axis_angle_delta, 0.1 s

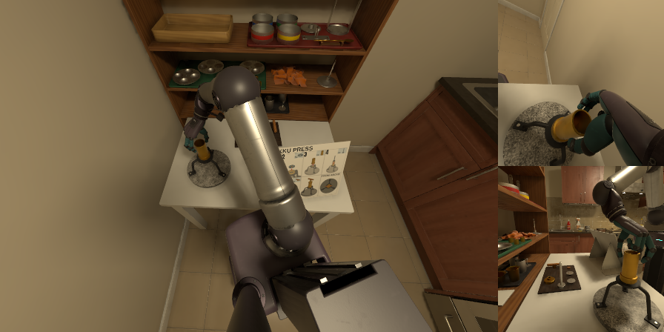R 543 201 221, 0 0 -100, -46 89 0, 59, tips 15 10 125, 24 84 125, 6 84 126, -10 40 66, -22 39 59. Base. Camera 8 134 835, 49 -16 -86, -31 -95 0

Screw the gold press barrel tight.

position: 0.0 -0.1 0.0; rotation: 0.02 0.14 0.99 3.0; thumb: 0.0 0.0 0.0; index: 0.0 0.1 0.0; middle: 0.0 0.0 0.0; ring: 0.0 0.0 0.0; little: 0.0 0.0 0.0
